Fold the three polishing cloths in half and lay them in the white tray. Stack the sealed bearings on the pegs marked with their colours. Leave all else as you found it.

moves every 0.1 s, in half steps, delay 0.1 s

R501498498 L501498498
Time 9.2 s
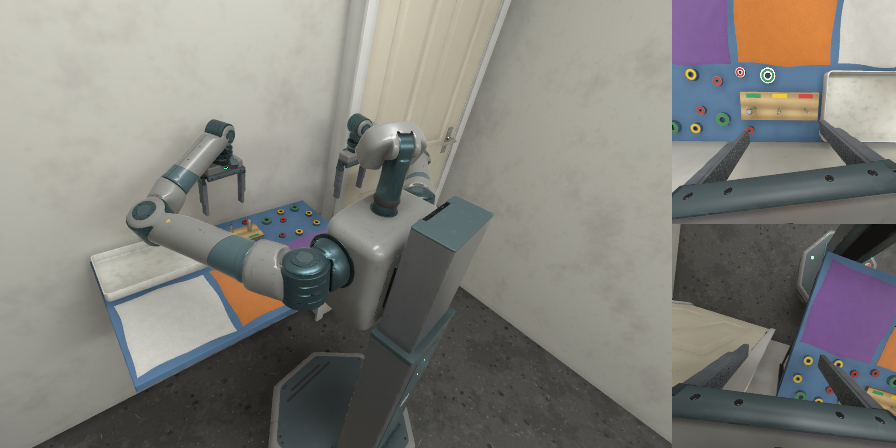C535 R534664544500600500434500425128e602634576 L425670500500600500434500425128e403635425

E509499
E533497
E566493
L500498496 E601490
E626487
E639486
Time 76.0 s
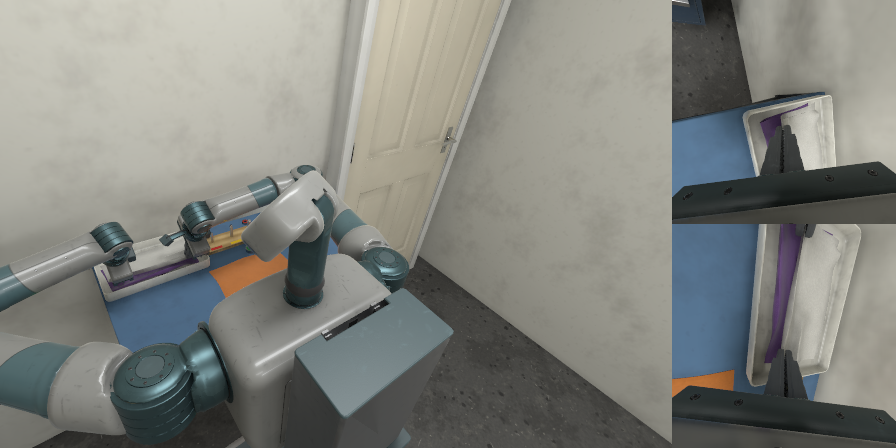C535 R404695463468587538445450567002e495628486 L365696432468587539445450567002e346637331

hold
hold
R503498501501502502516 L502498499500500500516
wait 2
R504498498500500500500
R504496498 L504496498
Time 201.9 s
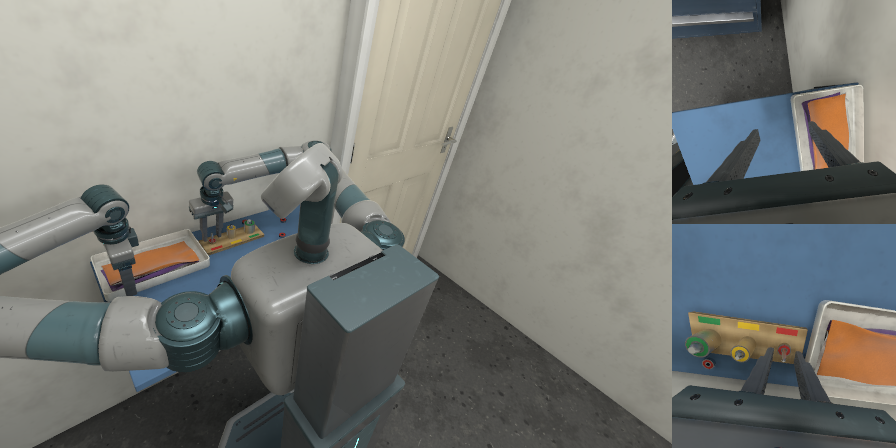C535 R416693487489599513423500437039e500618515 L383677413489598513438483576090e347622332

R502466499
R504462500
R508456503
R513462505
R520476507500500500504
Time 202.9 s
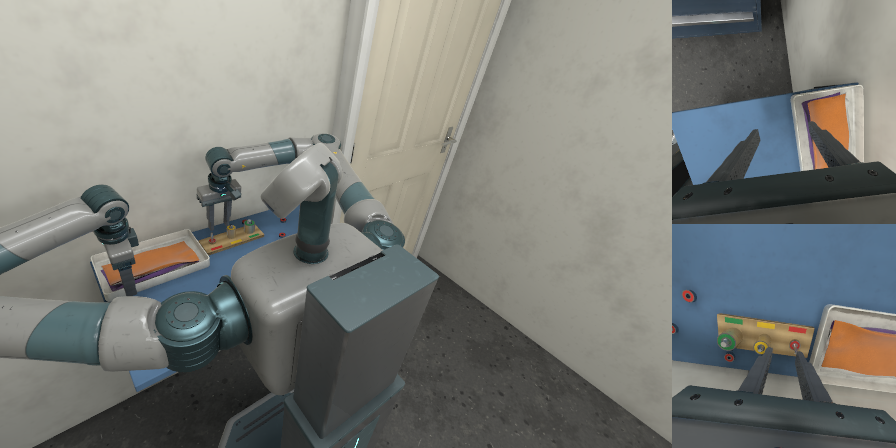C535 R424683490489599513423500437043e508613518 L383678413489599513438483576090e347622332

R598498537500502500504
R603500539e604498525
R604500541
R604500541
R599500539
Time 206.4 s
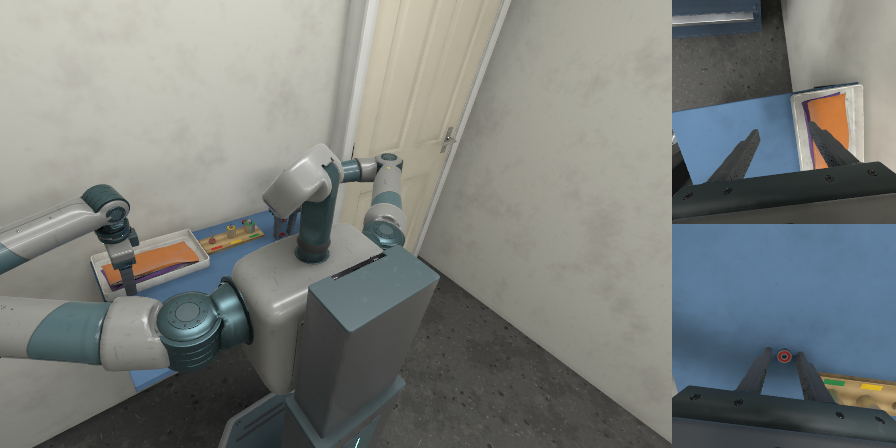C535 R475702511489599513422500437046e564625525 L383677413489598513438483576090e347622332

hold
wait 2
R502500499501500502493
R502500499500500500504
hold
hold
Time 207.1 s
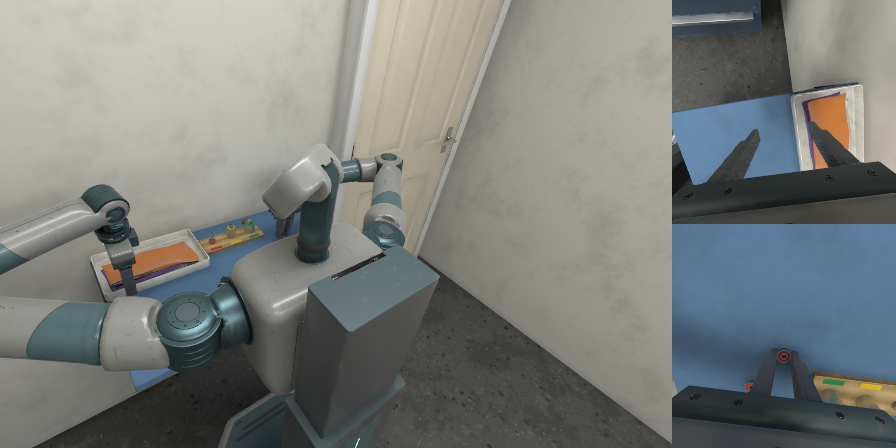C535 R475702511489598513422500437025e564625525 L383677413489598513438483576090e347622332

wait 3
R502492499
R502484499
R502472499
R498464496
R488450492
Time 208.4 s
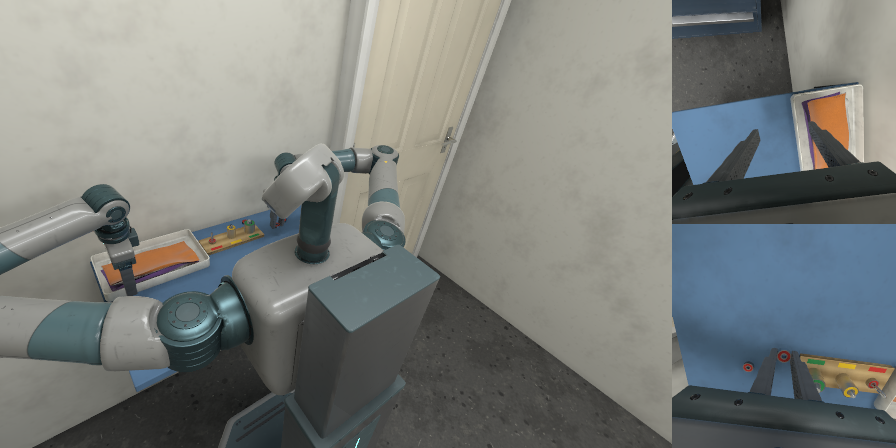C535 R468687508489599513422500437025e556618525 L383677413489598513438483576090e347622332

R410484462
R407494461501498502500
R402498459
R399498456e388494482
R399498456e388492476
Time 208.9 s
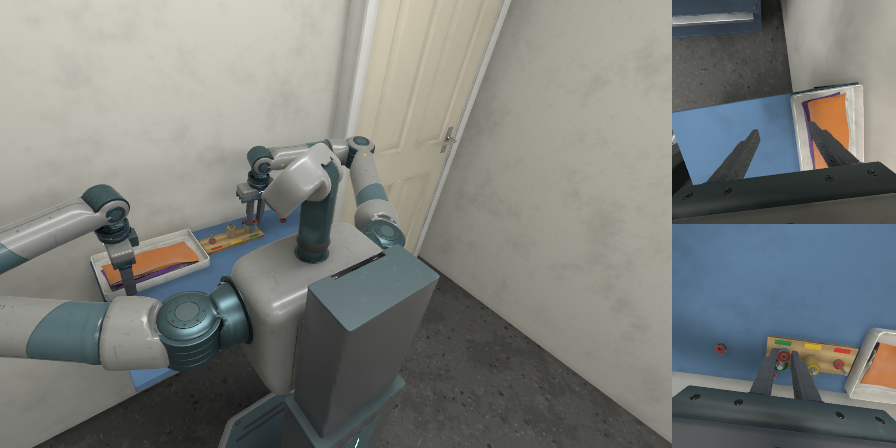C535 R448683500490599513422500437025e533614524 L383677413489599513438483576090e347622332

R400498458
R407498461
R415498464
R428498469
R442498475
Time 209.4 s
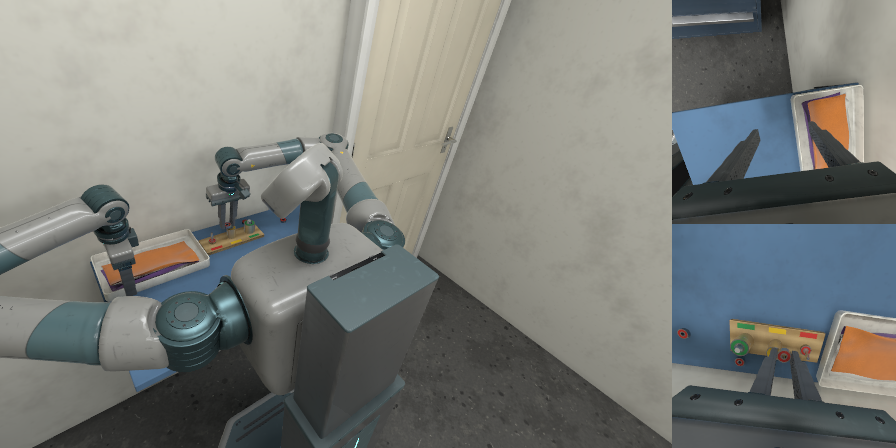C535 R427683492490599513422501437025e511612519 L383678413489599513438483576090e347622332

R459498480
R473500488
R483506492
R490512496
R494518496
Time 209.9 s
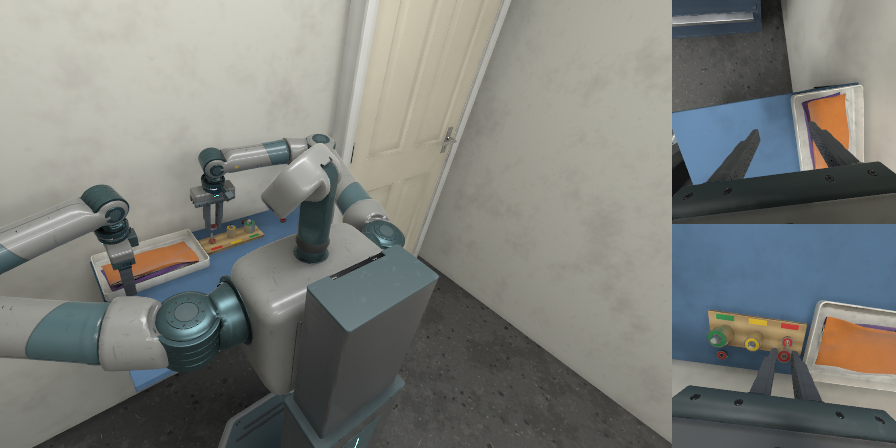C535 R417683488489598514422500437025e502613515 L383677413489598513438483576090e347622332

R497520497
R499514498
hold
R502500499
hold
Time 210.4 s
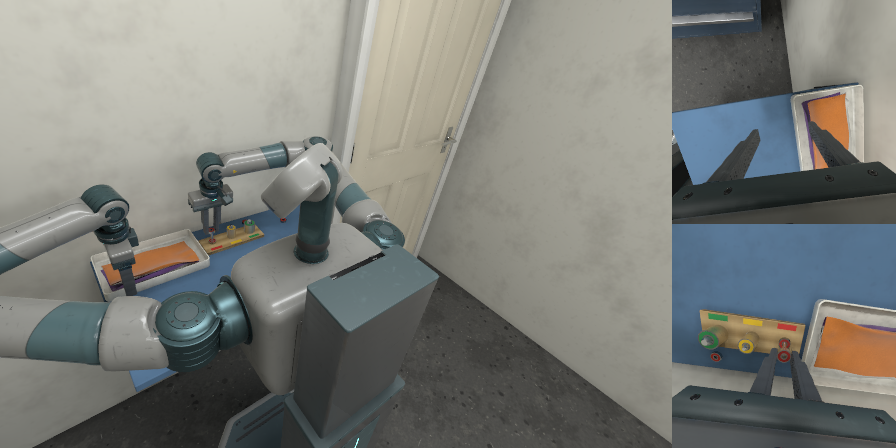C535 R416687487489598513423500437025e500615515 L383677413489599513438483576090e347622332

hold
hold
hold
R504498500
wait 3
R503500501
R503504501
R503506501
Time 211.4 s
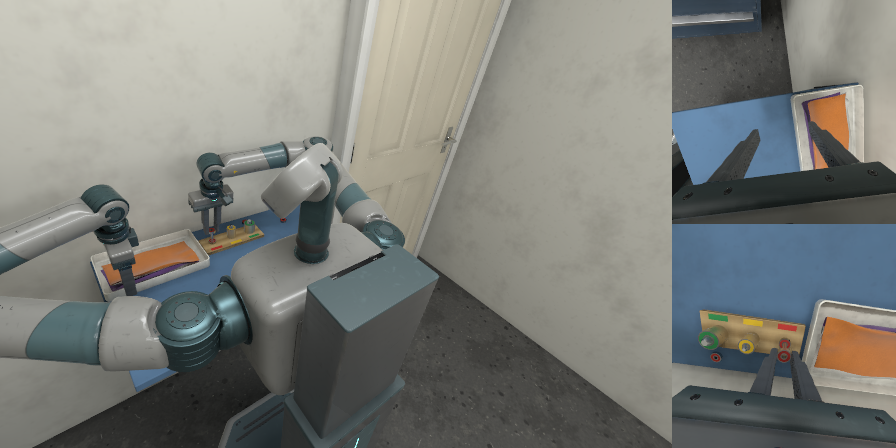C535 R416687487489598514423500437025e500615515 L383677413489599513438483576090e347622332

R502508499
R502508499
R502510499
R503510501
R503512501
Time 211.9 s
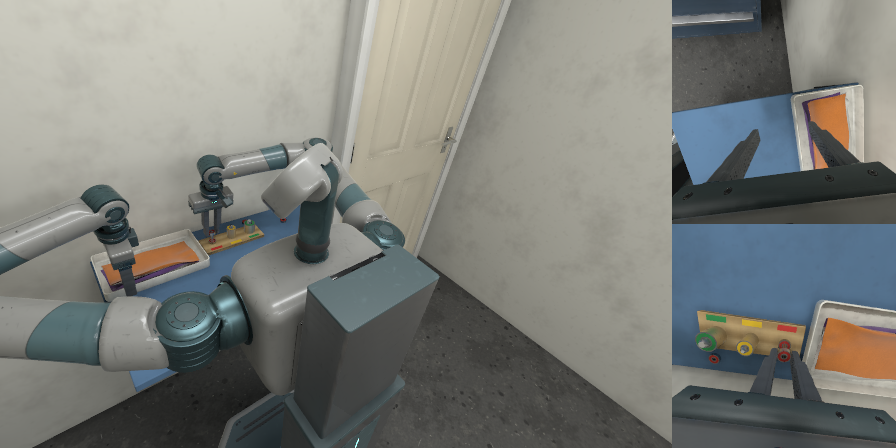C535 R416689487489599513423500437025e500616515 L383677413489598514438483576090e347622332

R503514501
R503516501
R501516502
R501516502
R501514502
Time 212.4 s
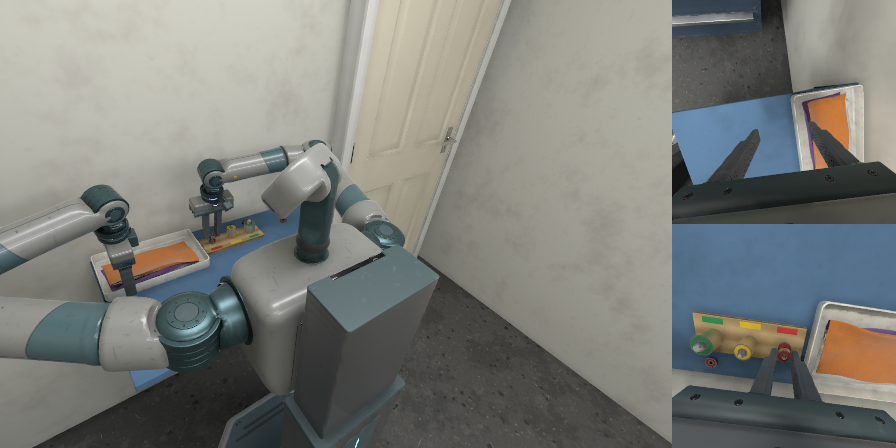C535 R416692487489599513423500437025e500618515 L383677413489598513438483576090e347622332

R501514502
R501514502
R501514502
R501514502
hold
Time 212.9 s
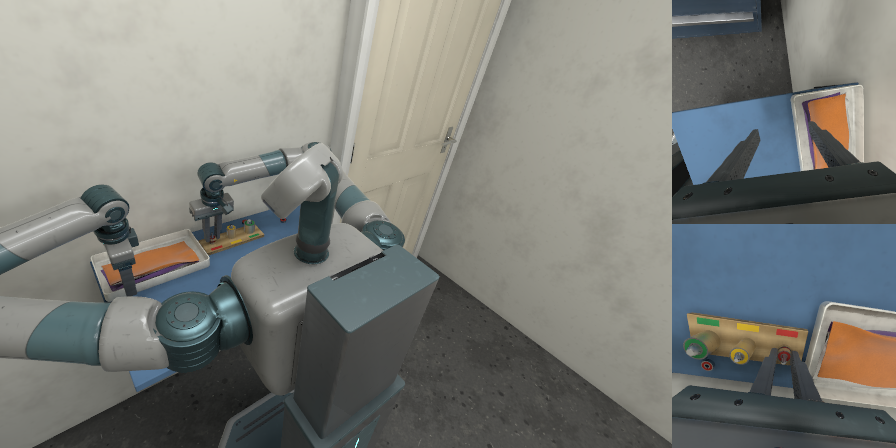C535 R416695487489599513423500437025e500620515 L383677413489598513438483576090e347622332

hold
hold
R501500502501502502514
hold
hold
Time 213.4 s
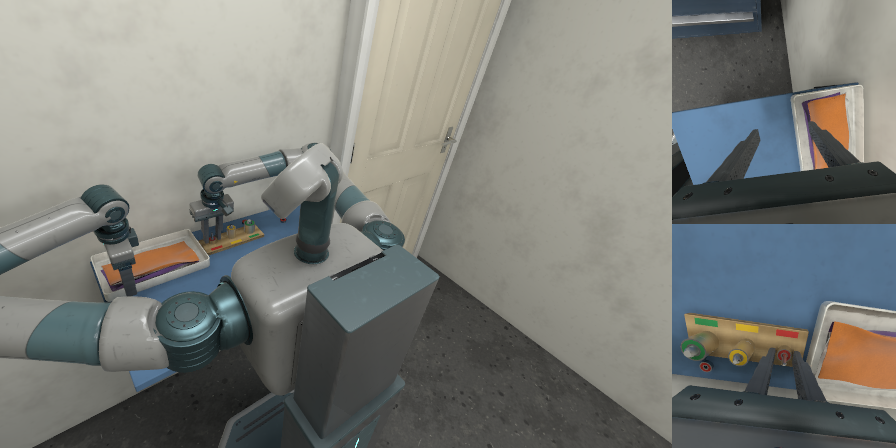C535 R416696487489598514422500437039e500621515 L383677413489598513438483576090e347622332

R504498498500500500500
R504498498
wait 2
R503488501
R502476499
R502466499
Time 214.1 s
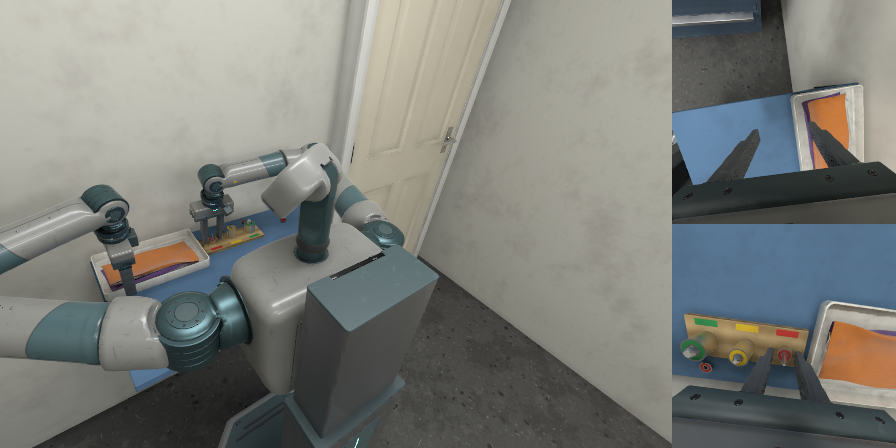C535 R416696487489598514422500437039e500621515 L383677413489599513438483576090e347622332

R504464498
R502464499
R503462501
R505458502
R508454503
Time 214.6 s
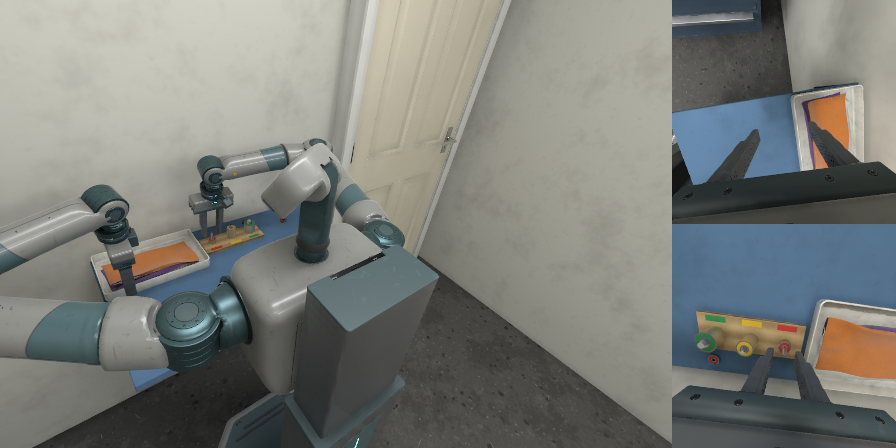C535 R416688487489598514422500437039e500617515 L383677413489598513438483576090e347622332

R512462508
R516476513500500500504
R529490522e529492512
R542496532
R556498546
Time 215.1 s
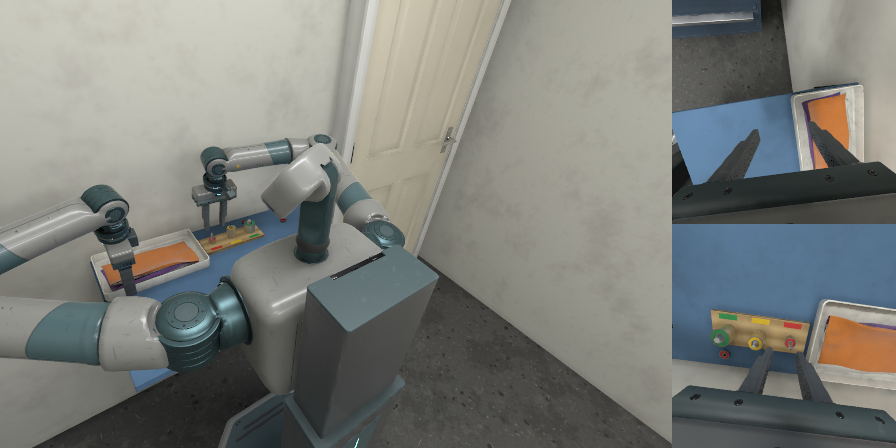C535 R419683490489598514422500437043e503613516 L383678413489599513438483576090e347622332

R566498554
R575498564
R581500568500500500504
R586500570
R588500574
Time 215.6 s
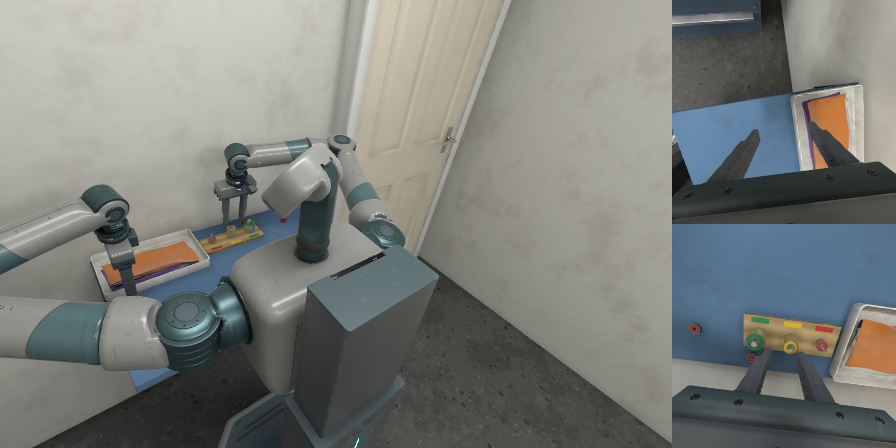C535 R434683503489598514422500437047e519613521 L383677413489598513438483576090e347622332

R587500572e598504517
R584500571
R579500564
R576504561
R576512561
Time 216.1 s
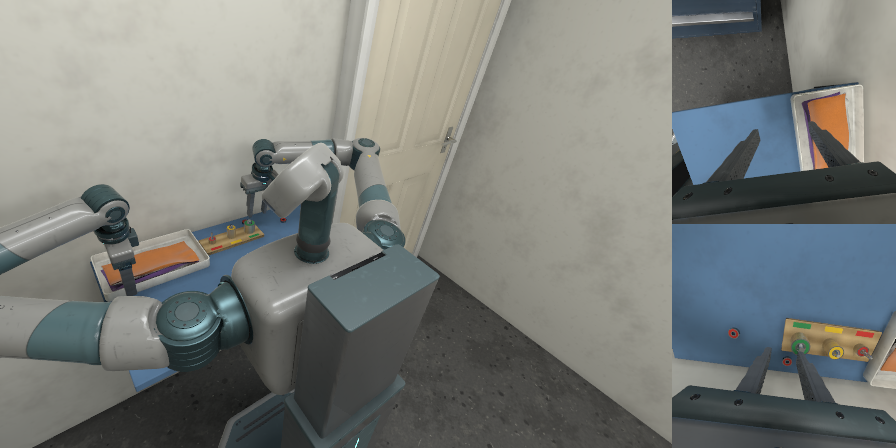C535 R451683518489598513422500437047e541615525 L383677413489598513438483576090e347622332

R576520561
R577528563
R573534560
R564538553
R553538543e548516495
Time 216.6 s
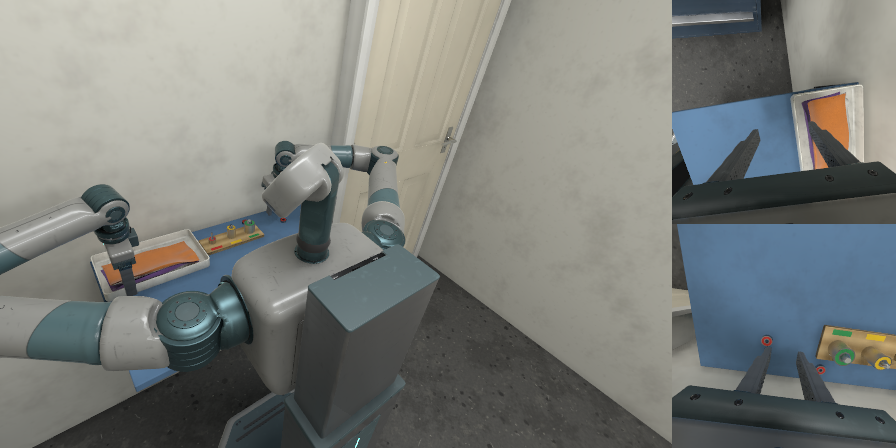C535 R467689531489598513422500437047e558619525 L383677413489598513438483576090e347622332

R537534530e529512496
R523530518
R510524509
R506522504
R503518501
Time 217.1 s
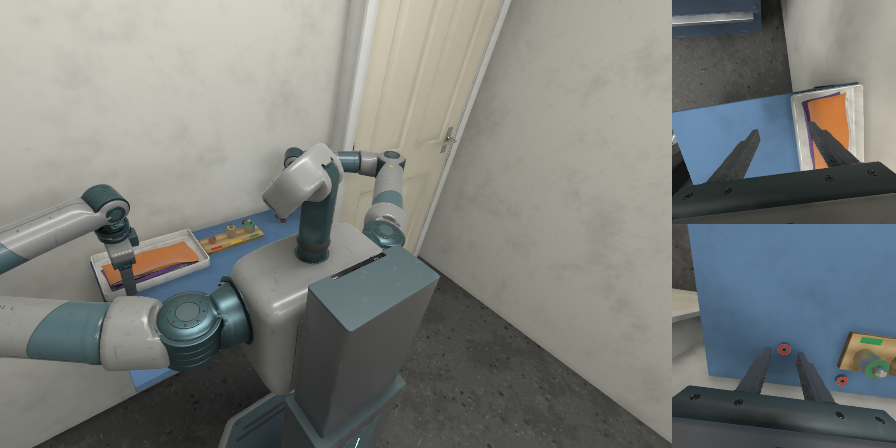C535 R473696536489599513422500437047e565623524 L383677413489598513438483576090e347622332

R502516499
R501512497
R501512497
R501512497
R502512499
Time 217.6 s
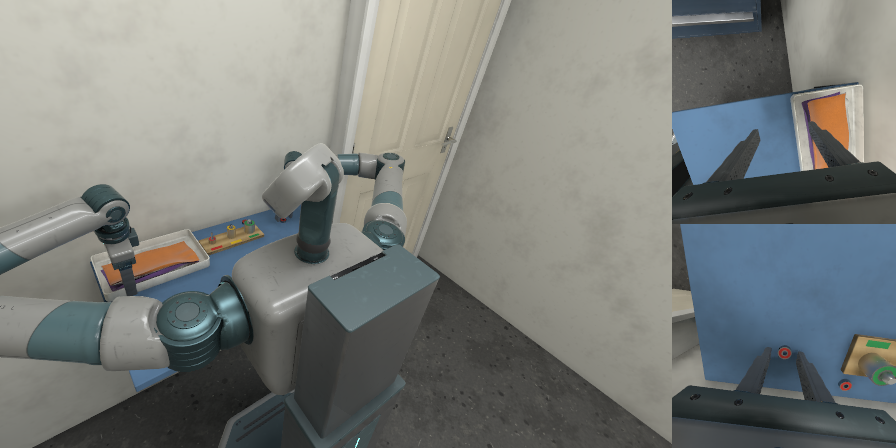C535 R473699536489598514422500437047e565624524 L383677413489598513438483576090e347622332

R502512499
R502512499
hold
hold
hold
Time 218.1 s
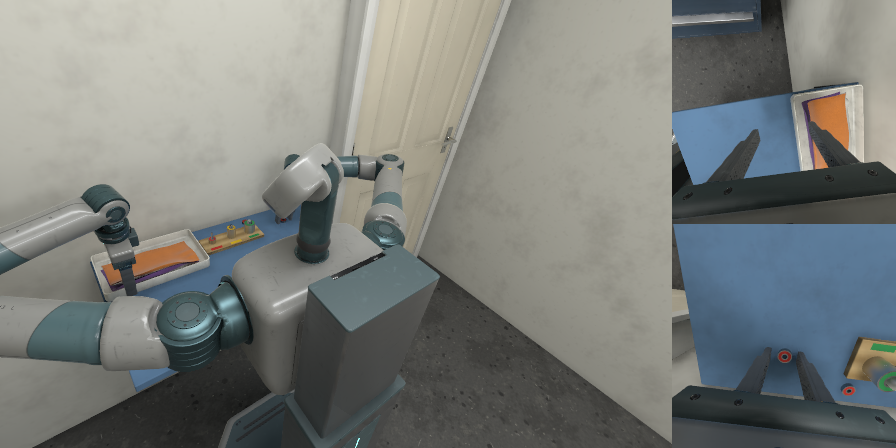C535 R473702536489598514422500437047e565626525 L383677413489598513438483576090e347622332

hold
hold
R499500498
hold
hold
R499500498500500500473
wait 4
R502500499500500500493
R502500499500500500504
hold
hold
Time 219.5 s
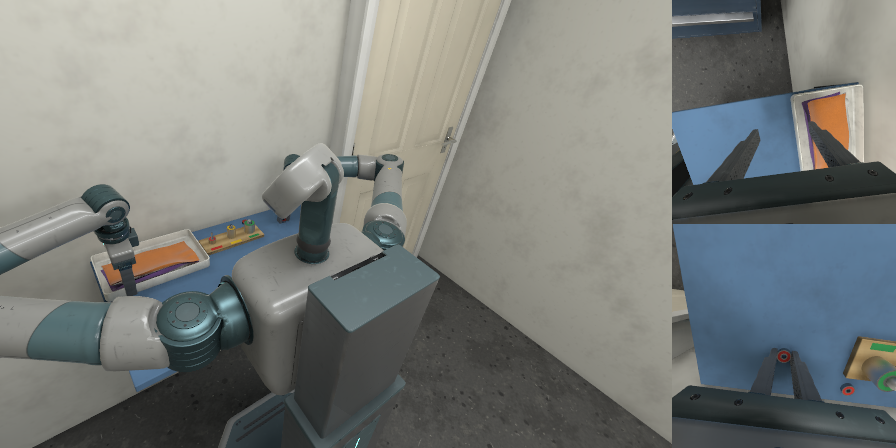C535 R473702536489599513422500437025e565626525 L383677413489598513438483576090e347622332

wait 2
R502492499
R502482499
R501472497
R498464496
R491458489
R478450479
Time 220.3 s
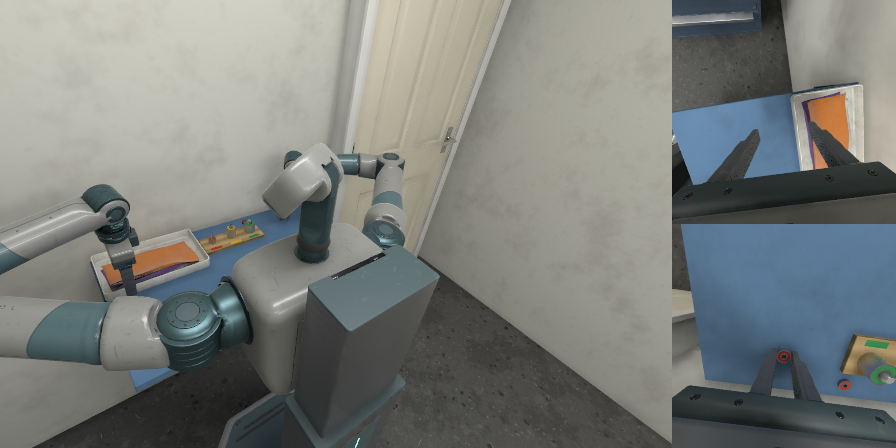C535 R473698536489599513422500437025e565624525 L383677413489599513438483576090e347622332

R458444461
R437438444
R421442431e415466505
R415450423e403464502
R416466425
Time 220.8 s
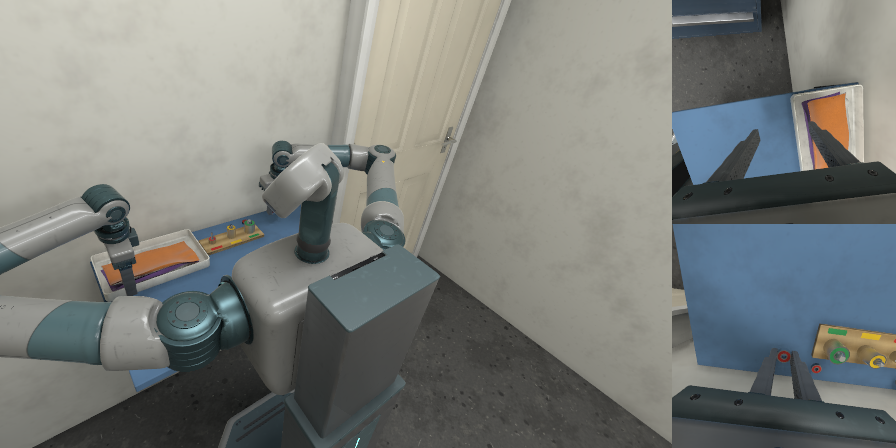C535 R461686526489599513422500437025e555619525 L383677413489598513438483576090e347622332

R421480427
R423490431
R420496429
R417498427
R415498423e396492481
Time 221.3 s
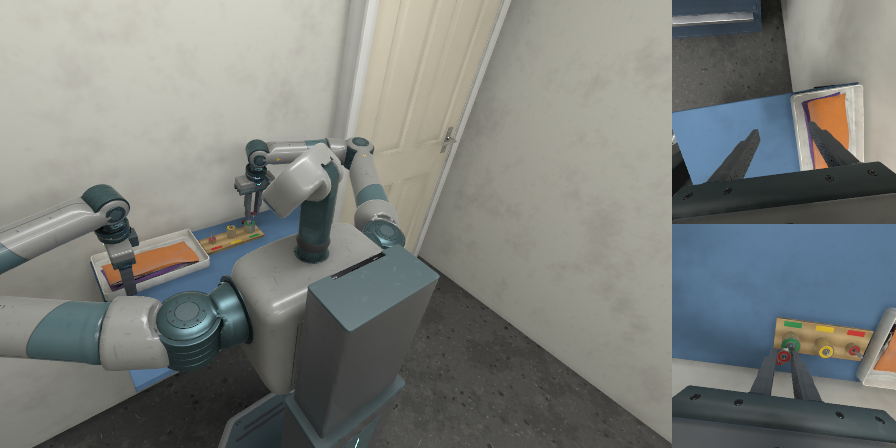C535 R444683511490599513422500437025e535615525 L383677413489599513438483576090e347622332

R418498424e399494477
R419498428e404490473
R425498432e408500472
R431498440e416498470
R442498446
